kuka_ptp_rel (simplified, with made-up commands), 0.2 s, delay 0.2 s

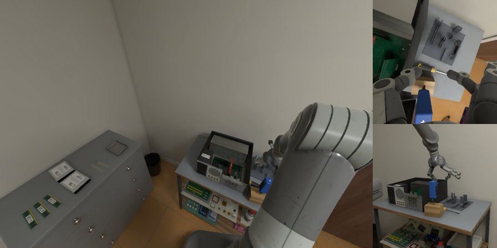R joints 23 23 -9 116 3 26 48, 546 -292 1017, 29 -17 -94, -9 -98 15, 58, tips 0 -43 169, 30 122 159, 0 38 166, -30 125 157. Torso joints 818. Base. Camera 26 167 1701, 79 9 -61, 11 -99 0

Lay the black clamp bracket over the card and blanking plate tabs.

PTP_REL {A1 -1.45, A2 1.77, A3 -2.82, A4 -2.51, A5 1.76, A6 0.70, A7 6.13}
GRIP(50.4)
SET_thumb({thumb_x 0.0, thumb_y 6.6, thumb_z -3.7})
SET_index({index_x 0.0, index_y -1.7, index_z 1.6})
SET_middle({middle_x 0.0, middle_y -7.0, middle_z -1.2})
SET_ring({ring_x 0.0, ring_y -3.6, ring_z 1.7})
